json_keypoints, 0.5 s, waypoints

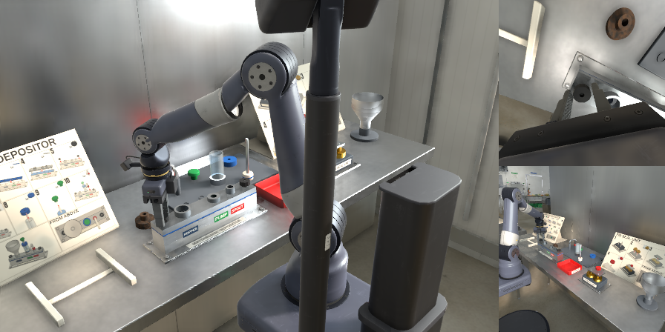R 411 192 1001, 0 -1 -100, 68 -73 0, 38. Base. Camera -495 692 1647, 67 -59 -45, -67 -74 -2
{"arm": {"points": [410.7, 193.1, 1120.7, 390.7, 213.5, 1000.5, 430.4, 170.9, 1000.8]}, "base": [0.0, 0.0, 0.000]}

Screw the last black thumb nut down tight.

{"arm": {"points": [410.7, 192.9, 1121.6, 383.5, 201.0, 1001.5, 438.7, 182.5, 1001.8]}}
